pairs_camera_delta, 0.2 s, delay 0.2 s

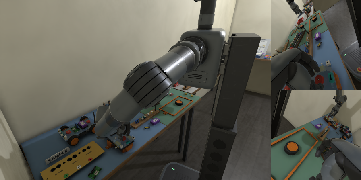R 333 -41 1270, 4 91 42, -59 35 -72, 31, tips 17 14 109, 27 79 110, 6 44 75, -13 40 67. L -61 246 787, 3 91 42, -47 38 -80, 28, tips 17 -25 123, 26 -69 124, 6 -69 124, -13 -40 67. Base. Camera 632, -4 -91 -42

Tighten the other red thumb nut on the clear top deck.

R: position x=+0 y=+0 z=+0 thumb thumb_x=+0 thumb_y=+0 thumb_z=+0 index index_x=+0 index_y=+0 index_z=+1 middle middle_x=+0 middle_y=+0 middle_z=+0 ring ring_x=+0 ring_y=+0 ring_z=+0 | L: position x=-1 y=+9 z=+6 rotation rx=+0.7 ry=+0.0 rz=-0.2 grip=+1 thumb thumb_x=+0 thumb_y=+0 thumb_z=+0 index index_x=+0 index_y=+0 index_z=+0 middle middle_x=+0 middle_y=+0 middle_z=+0 ring ring_x=+0 ring_y=+0 ring_z=+0 | base forward=+0 left=+0 turn_left=+0.0
